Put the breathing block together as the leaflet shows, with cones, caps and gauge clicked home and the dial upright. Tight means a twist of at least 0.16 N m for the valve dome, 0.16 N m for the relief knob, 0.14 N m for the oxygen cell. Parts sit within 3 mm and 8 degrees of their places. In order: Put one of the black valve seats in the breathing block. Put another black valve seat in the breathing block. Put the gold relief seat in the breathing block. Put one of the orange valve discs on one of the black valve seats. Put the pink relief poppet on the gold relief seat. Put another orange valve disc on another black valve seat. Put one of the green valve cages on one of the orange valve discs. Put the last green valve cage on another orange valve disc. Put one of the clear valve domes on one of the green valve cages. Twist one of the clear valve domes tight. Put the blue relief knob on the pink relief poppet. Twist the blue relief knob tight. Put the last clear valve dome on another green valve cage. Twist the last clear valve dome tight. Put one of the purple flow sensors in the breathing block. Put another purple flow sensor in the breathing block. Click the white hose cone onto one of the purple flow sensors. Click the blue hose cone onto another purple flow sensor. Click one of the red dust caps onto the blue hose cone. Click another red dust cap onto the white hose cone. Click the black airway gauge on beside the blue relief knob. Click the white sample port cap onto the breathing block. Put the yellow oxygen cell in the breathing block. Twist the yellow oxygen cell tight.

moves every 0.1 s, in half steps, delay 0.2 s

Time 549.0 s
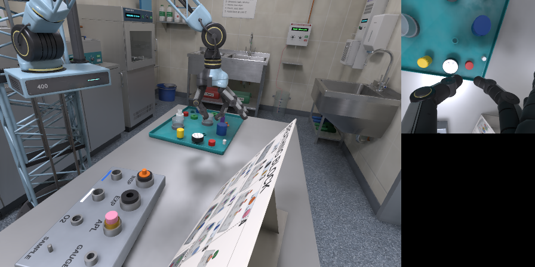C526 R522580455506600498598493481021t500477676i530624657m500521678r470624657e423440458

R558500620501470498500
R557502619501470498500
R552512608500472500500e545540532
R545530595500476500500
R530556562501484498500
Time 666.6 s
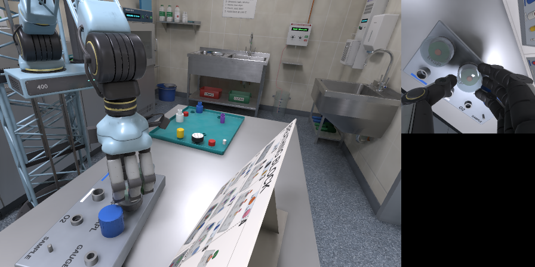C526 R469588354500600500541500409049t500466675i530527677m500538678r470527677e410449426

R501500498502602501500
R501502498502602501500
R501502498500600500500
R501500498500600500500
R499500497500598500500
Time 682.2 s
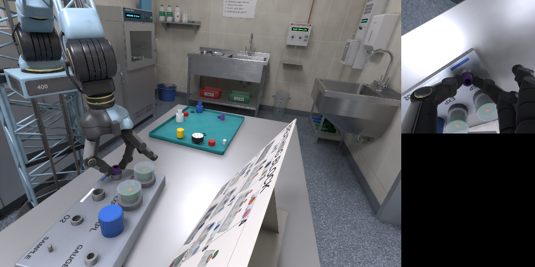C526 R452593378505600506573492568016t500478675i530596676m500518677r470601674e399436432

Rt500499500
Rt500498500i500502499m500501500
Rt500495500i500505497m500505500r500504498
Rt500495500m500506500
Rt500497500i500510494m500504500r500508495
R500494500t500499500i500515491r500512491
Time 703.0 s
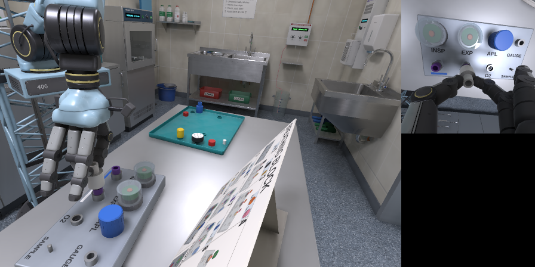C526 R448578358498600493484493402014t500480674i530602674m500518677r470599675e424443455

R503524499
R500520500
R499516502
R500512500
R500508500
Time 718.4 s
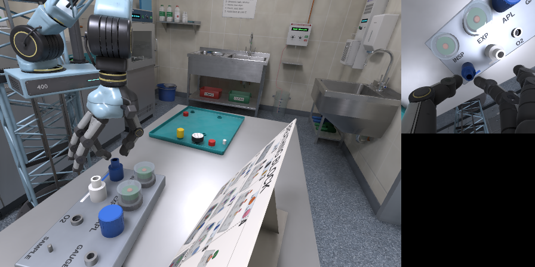C526 R454580379494600496422492438025t500475675i530600673m500523677r470599674e435447475

R580502583500496500500i500513490r500514490
R588502591501496498500i500510492m500501500r500510492
R590500592501496498500t500499500i500506495m500501500r500506494e512510566
R590500592t500499500e514514564
R589500593503496499500r500504496e514516560
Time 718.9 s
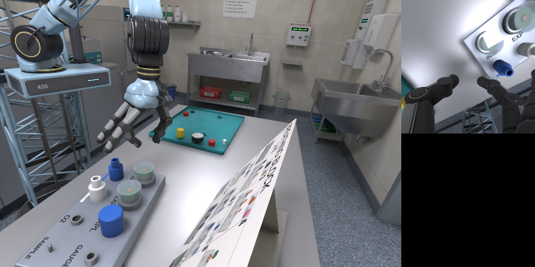C526 R473580399494600496423493437036t500469676i530622659m500529678r470622659e436447488

R590500592r500505496
R589502589501496498500
R590502592501496498500r500504496
R590500592
R590500592503496499500r500501499e514526545
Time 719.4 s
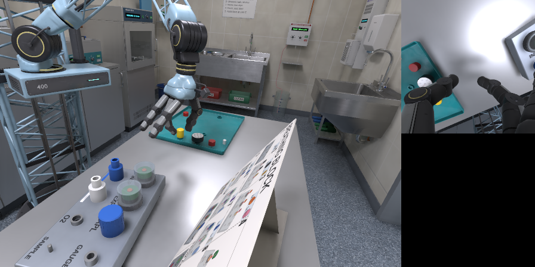C526 R496580422495600496425493434038t500468676i530624657m500529678r470624658e439451504

R589504589e516532544
R581518581501496498500e518536536
R568536570e521542528
R545560547e526546515
R526576526e528544505
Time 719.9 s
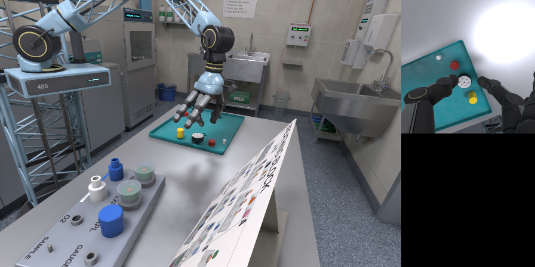C526 R518583445495600496427494432038t500468676i530624657m500529678r470625656e443459516

R508566508e520532498
R502540501e510518496
R498516499e503506497
Re501500498
hold
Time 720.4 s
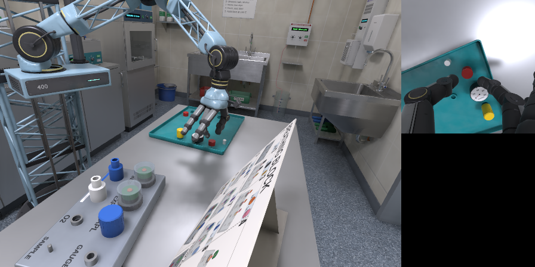C526 R523597451495600496427494432038t500468676i530624657m500529678r470625656e449469518

hold
R500506500
R500514500
R500526500
R500532500t500502500m500499500
R499532502t500505500m500495500
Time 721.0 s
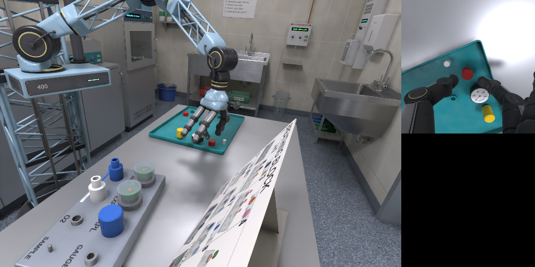C526 R523598450496600496427495432038t500468676i530624657m500529678r470625656e449469517

R500526500t500508500m500492500
R498516499t500510500m500490500
R499508497t500504499i500499501m500494498r500498502
R498504499t500510496i500495505m500485494r500494505
Rt500516494i500493506m500474489r500493506
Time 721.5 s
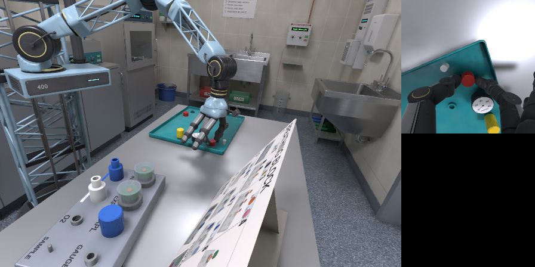C526 R523605451496600496427495432025t500475676i530624657m500523678r470625656e452473517

Rt500517493i500492506m500473488r500493506
R500502500t500518493i500492506m500472488r500492506
Ri500492506m500473489r500492506
Ri500492505r500492506
R500500500i500492505r500492505
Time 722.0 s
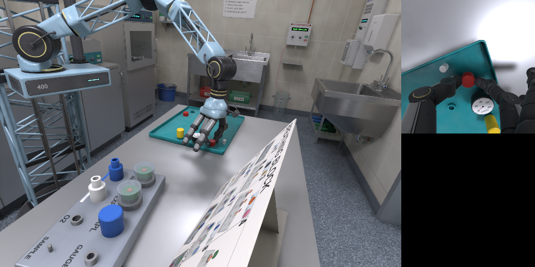C526 R523606451496600496427495432022t500476675i530616664m500522677r470618663e452473517

R500490500i500492505r500493505
R498474499i500492505
R497446497i500492504r500496502e484474506
R494420493i500495502r500502499e477460508
R480406481i500497501r500502498e470446500
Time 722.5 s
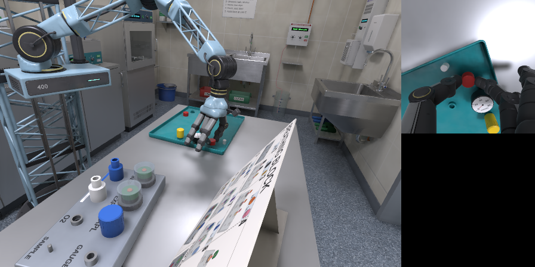C526 R523604451496600496427495432022t500476675i530603673m500522677r470606671e451472517

R462404462500502500500i500496501r500499500e463438489
R437416437e462438476
R425430421502504501500i500498501r500495502e466442466
R415458413r500495502e473454461
R414484410499502502500r500495502
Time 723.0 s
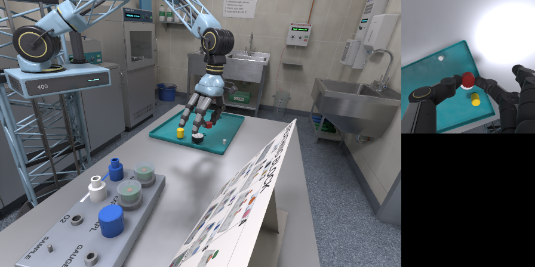C526 R515582443497600496426495432022t500476675i530595676m500522677r470604672e443458515

R411500411499502502500r500494503
R413500412499504502500
R411498411
R413498412500504500500e490484450
R413500412
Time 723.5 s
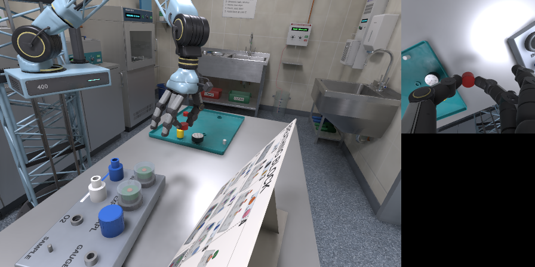C526 R496576423496600497425495434022t500476675i530595676m500522677r470596676e437448503

R414500410499502502500
R412500409499502502500
R413500412497504501500
R414500414e489496443
R420500421500504500500e491500444
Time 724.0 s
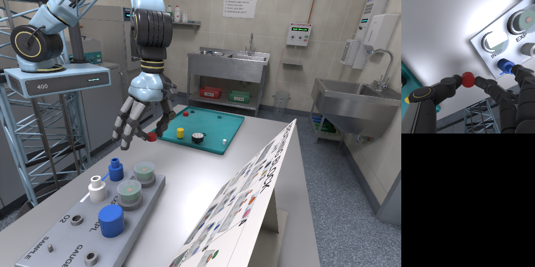C526 R473576399496600497423495436022t500476675i530595676m500522677r470594677e434444488

R439506438
R459512457
R481516479
R494518493
hold
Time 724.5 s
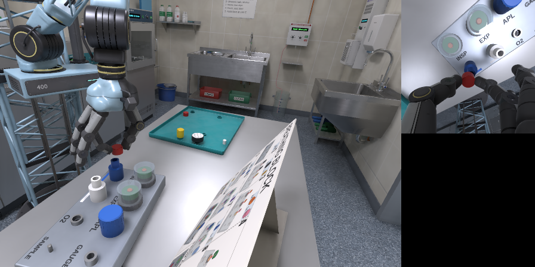C526 R453577379496600498422496438022t500476675i530595676m500522677r470594677e432444474

R500504500
hold
hold
R499506502
R499512502
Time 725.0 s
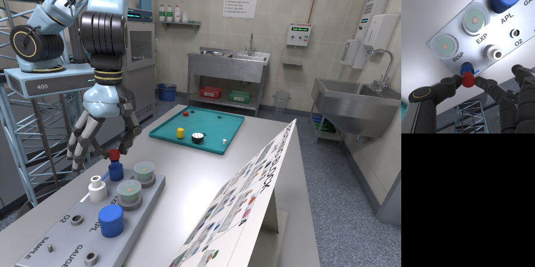C526 R453580378496600497422495438022t500476675i530595676m500522677r470594677e433445473

R499514502
R500510500
hold
hold
hold
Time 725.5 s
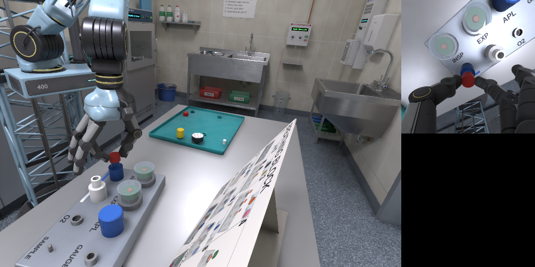C526 R452582378496600497422495438022t500476675i530595676m500522677r470594677e433446472

R500508500t500527488i500502499m500459479r500502499
R500514500t500535482m500449468
R498516499i500501500m500448467r500501499
R498514499t500536481i500499500
R500516500r500499500
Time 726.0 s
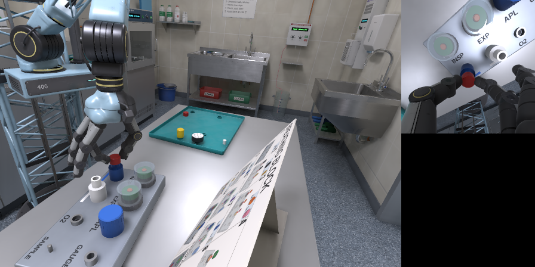C526 R453584378496600497422495438021t500477675i530596676m500522677r470595676e434447472

R500520500t500535482
R500520500
R500522500
R500522500
hold
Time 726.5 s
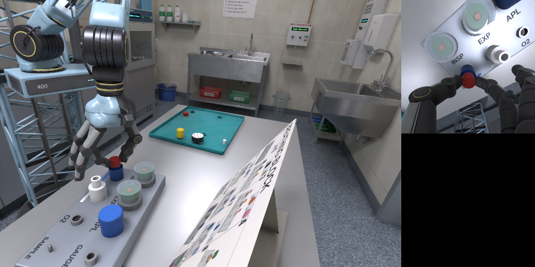C526 R453586378496600497422495438021t500478674i530594676m500522677r470594676e435448471

hold
R500510500t500518493m500470488
R500500500t500500501m500499500
R500498500t500499500m500499500
R500496500m500499500
R500488500t500500499m500499500
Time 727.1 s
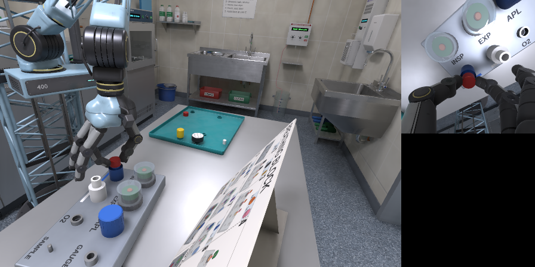C526 R453587378496600497422495438022t500478674i530594676m500523677r470594676e434448471

R501476503t500501499i500502499r500502499
R505464515t500498499m500502499
R511460537500496500500t500497500m500503499e489476543
R518474570500490500500t500495501i500513494m500504500r500513493
R527490600499486502500t500495502i500520489m500504501r500517491
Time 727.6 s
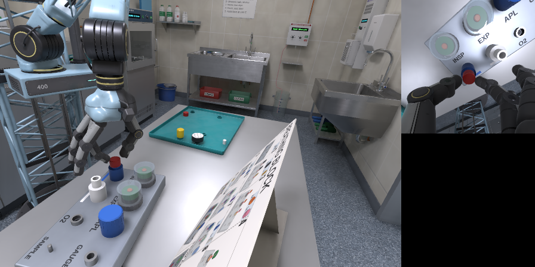C526 R453582379496600497422495438025t500476674i530596675m500524677r470596675e433445473

R532498620499482502500r500521487
R534500627500482500500t500497501i500515489r500516489
R535500629502482501500i500511492r500511491
R535500629502482501500t500498500r500506495e473480580
R535500629502480501500i500504497r500504497e473482580
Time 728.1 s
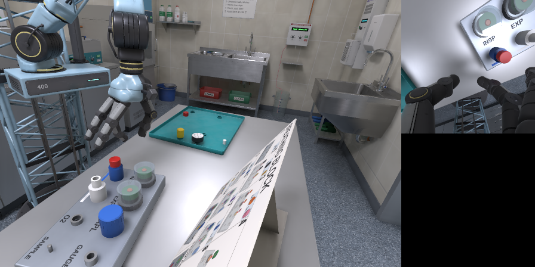C526 R460578405496600496430494429036t500470676i530616664m500529678r470618663e427437492

R534502631502480501500
R533500629502482501500
R536502628500482500500
R535500629500482500500
R535500629502482501500
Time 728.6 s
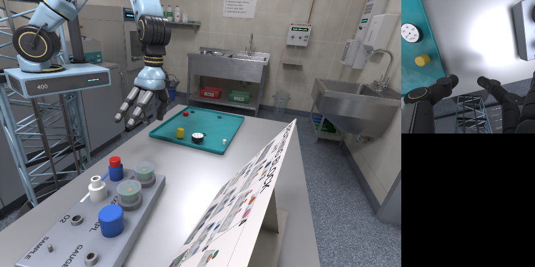C526 R468578438497600496443494418038t500468676i530624658m500529678r470625657e419432512

R535500629503482499500e472498562
R535500629503480499500
R532500630502480501500
R534500627502482501500
R534502627500482500500
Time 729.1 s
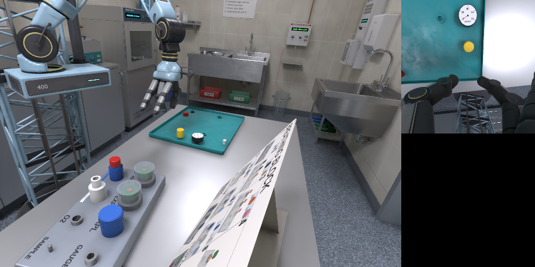C526 R476578468498600495456495410038t500468676i530624657m500529678r470625657e411431528

R535500629501482498500e481512555
R535500629503482499500e484514554
R534504627503482499500
R530524614502482501500
R525546597500486500500
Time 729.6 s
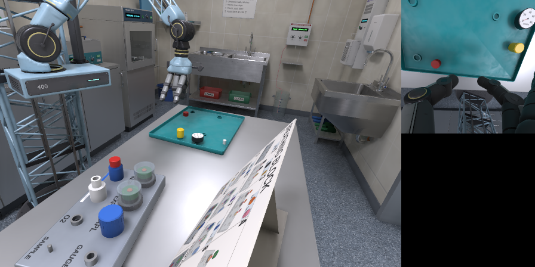C526 R486578506498600495473495404038t500468676i530624657m500529678r470625657e406434543

R519570564500490500500
R510580532
R503566508503498499500
R500540500
R498516499
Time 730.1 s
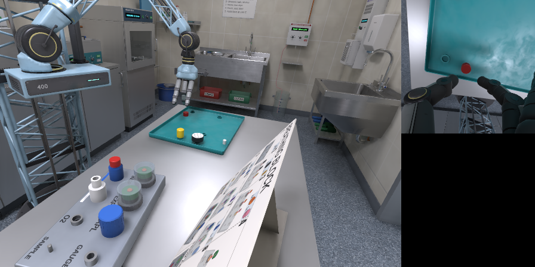C526 R492592527498600494484494401038t500468676i530624657m500529678r470625657e411443553

hold
hold
hold
R499506497
R499514497
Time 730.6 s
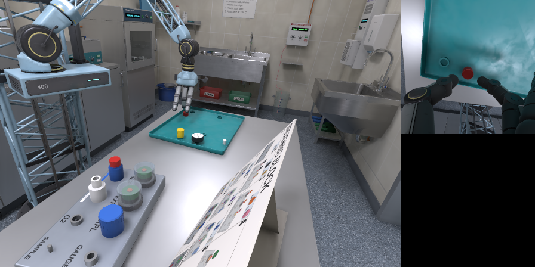C526 R492597527499600495484495401038t500468676i530624657m500529678r470625657e414445553

R501524498
R500530500t500501500m500499500e514518508
R500530500t500505500m500495500
R498524499t500508500m500492500
R499514497t500511500m500490500
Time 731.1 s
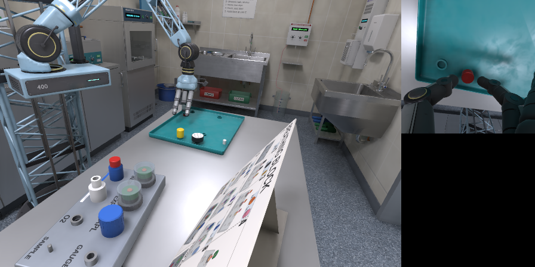C526 R492602527498600495484495401038t500468676i530624657m500529678r470625657e416448554

R501508498t500504499i500499501m500494498r500499501
R500504500t500509497i500495504m500484494r500496503
R500504500t500515494i500493506m500474489r500492506
Rt500517493i500493506m500473488r500493506
Rt500518493i500492506m500472488r500492506
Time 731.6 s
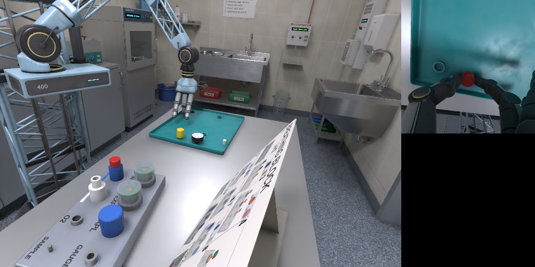C526 R492605527499600495484495401024t500475676i530623658m500522677r470623658e418450554

Ri500492506r500492506
Ri500492506r500492506
Ri500492505r500492505
R500490500r500492505
R500474500500502500500
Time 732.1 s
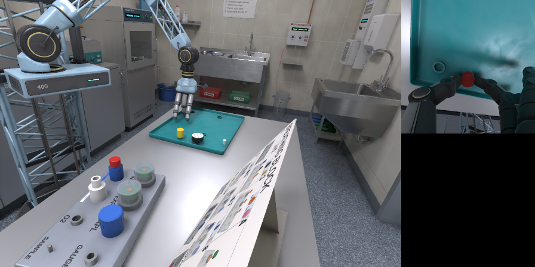C526 R492605527499600495484495401022t500476675i530611668m500521677r470610668e418450554

R499446497i500495503r500495503
R497422492i500494503
R491406470
R484406444e456444466
R477416410i500497501r500499500e464446452
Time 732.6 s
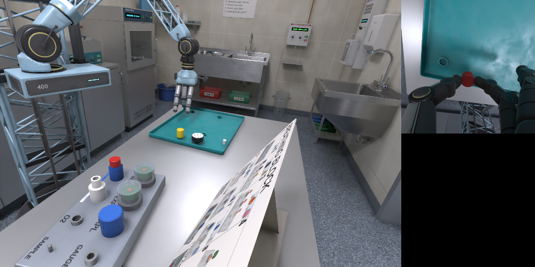C526 R491593526499600495484495401022t500476675i530601674m500521677r470602674e413444553

R469432387i500496501e474450442
R468458374i500496501r500499500e491462438
R467482371i500498501r500497501e506476440
R466498373e514484441
R466500373r500496502e515488439
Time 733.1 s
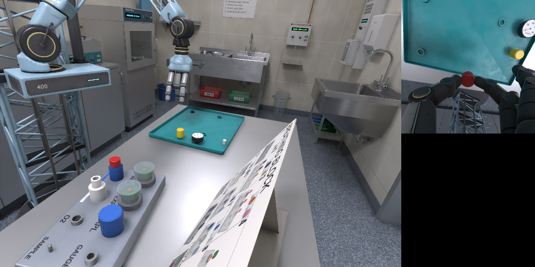C526 R485576500499600496483496401022t500476675i530595676m500521677r470600674e405431539

R464500372e517490438
R467500371e519492439
R467500371e519494439
R466500373e520498437
R466500373e519500434
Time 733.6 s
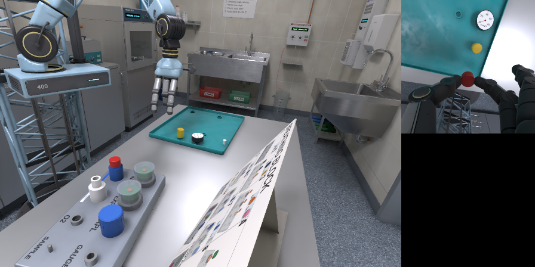C526 R476576467499600496484496401022t500476675i530595676m500521677r470595676e409427523

R466500373e519502434
R466500373e521506433
R466498373e521508433
R466498373e520510430
R466500373e519514428
